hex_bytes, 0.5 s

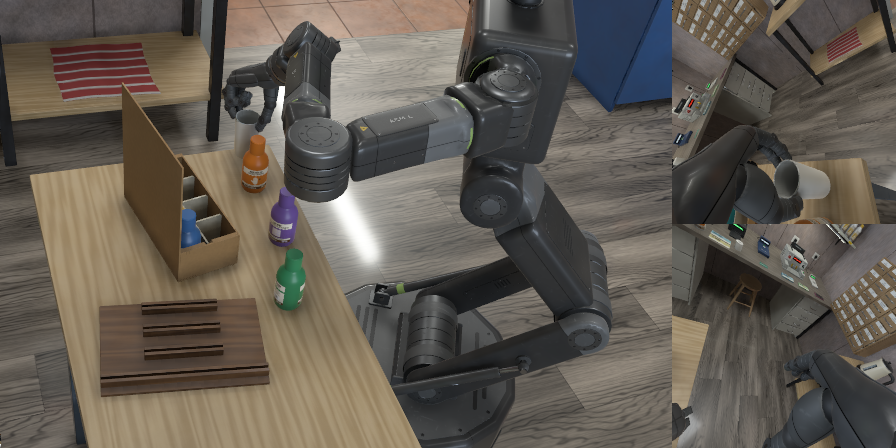R -68 735 1471, 0 100 0, -99 0 14, 96, tips 15 -12 123, 21 106 124, 4 106 125, -13 107 122, -28 104 102. L -19 1007 1345, -10 99 -13, 79 0 -62, 41, tips 15 -17 124, 24 -74 125, 7 -73 125, -10 -40 61, -21 -39 55. Base. Camera 1117, 10 68 73, 99 -14 0

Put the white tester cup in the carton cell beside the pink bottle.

80180280180080080000080080080080080080080080080080080080080080080031986D655800800800BA78008008008008008008008008007FA7F67F37FD7F27EC800800800
